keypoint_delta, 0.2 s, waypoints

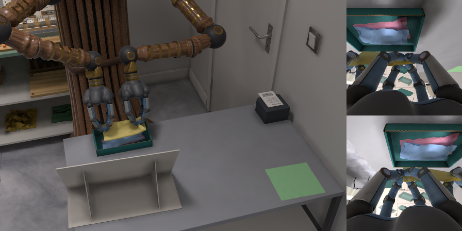R -303 1186 1405, 12 89 -43, 85 -32 -42, 5, tips 0 -10 178, 12 0 178, -1 14 178, -13 1 178. L -159 1185 1444, 12 89 -44, 52 32 79, 8, tips 0 13 178, 12 1 177, 1 -15 178, -13 -1 178. Base. Camera 1296, 0 62 78, 100 1 0

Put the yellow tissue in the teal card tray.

R501517503504498497496501501t500503498i495500498m501494497r504499498 L501519502495497493503502506t500498499i498499499m499504498r504501498 B500500500
